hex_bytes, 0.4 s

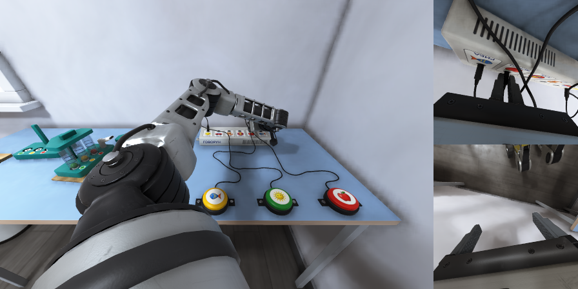R 409 129 -242, 0 100 0, -44 0 90, 110. L 175 325 650, -23 57 79, -96 0 -27, 11. Base. Head 64 33. Camera 391, 0 54 84, 100 0 0

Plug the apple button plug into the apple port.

8008008008008008000007F58017FA800800800C8C800800800800800
